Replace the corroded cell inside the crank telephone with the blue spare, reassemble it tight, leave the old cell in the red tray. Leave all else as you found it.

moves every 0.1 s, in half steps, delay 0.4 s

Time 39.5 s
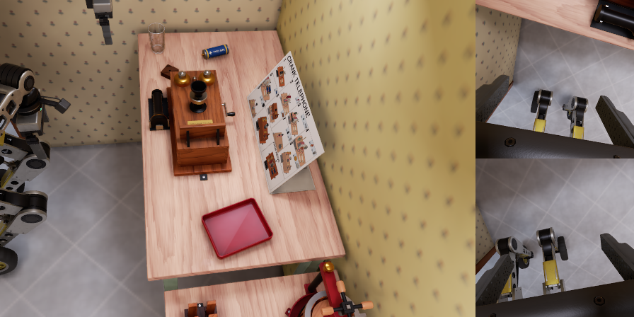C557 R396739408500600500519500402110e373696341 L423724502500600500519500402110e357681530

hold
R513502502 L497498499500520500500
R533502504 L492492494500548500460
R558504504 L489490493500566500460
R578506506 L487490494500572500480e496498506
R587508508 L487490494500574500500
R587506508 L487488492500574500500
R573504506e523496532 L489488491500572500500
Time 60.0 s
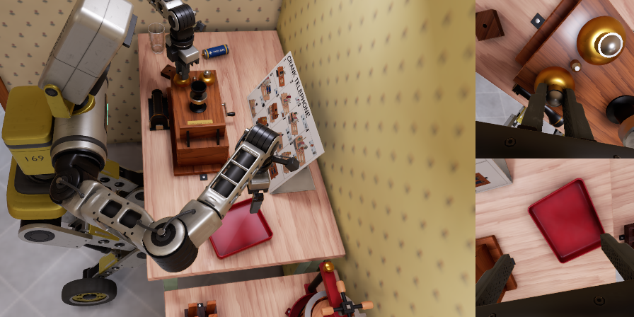C557 R531741379500600500516500401110e488696322 L480748485500600500577500436021e432695539

L497500499500424500500
L499500498500456500514
L499500498500482500500e499490496
L500500500
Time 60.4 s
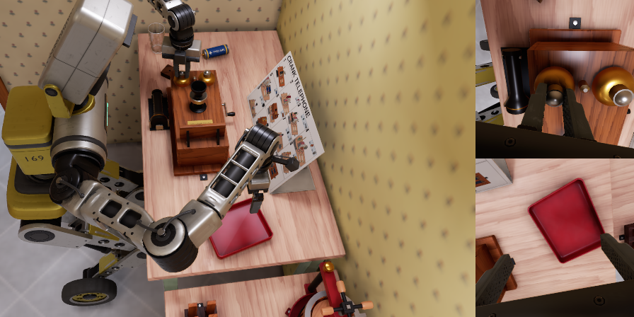C557 R531741379500600500516500401110e488696322 L480748485500600500599500515021e431693538

L500500500500500500500
L500500500500508500500
L500500500500546500500
L500500500500588500500
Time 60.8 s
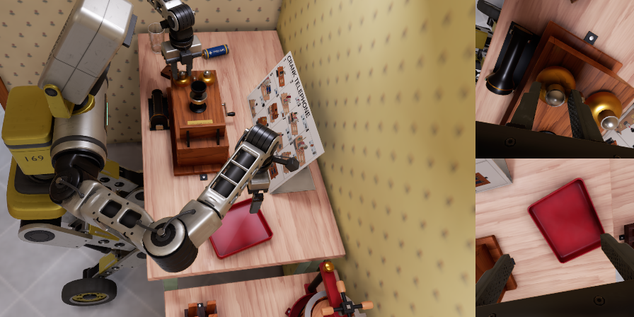C557 R531741379500600500516500401110e488696322 L480748484500600500590500543035e430691538

L500500500500606500500
L500500500500610500500e503510503
L500500500500610500500
L500500500501610502500
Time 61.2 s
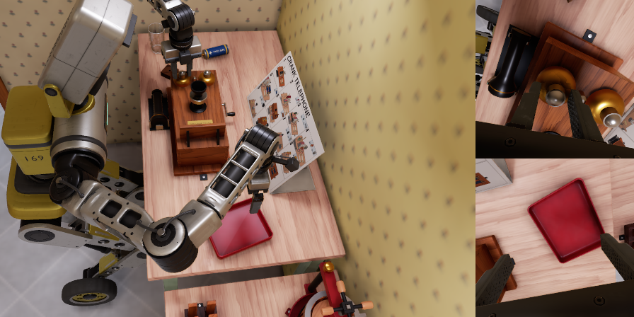C557 R531741379500600500516500401110e488696322 L480748484500600500598500520035e431693538

L501500502501612502500e505508503
L500500500500612500500
L500500500500610500500
L500500500500610500500e503508501
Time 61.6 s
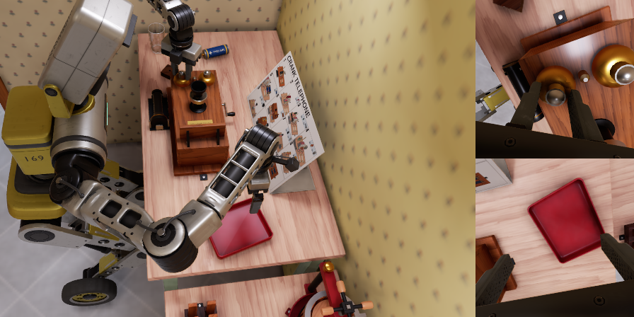C557 R531741379500600500516500401110e488696322 L479748484500600500582500442035e432696539

L500500500500610500500
L500500500500612500500
L500500500500612500500
L500500500500610500500e503506501
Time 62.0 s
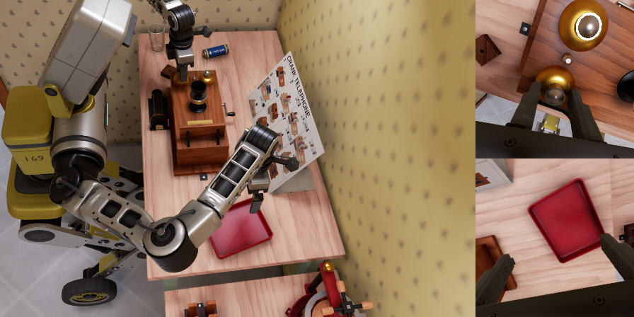C557 R531741379500600500516500401110e488697322 L480748485499600500513500401035e433698539

L500500500501610502500
L500500500501610502500
L500500500500610500500e503508501
L500500500500612500500
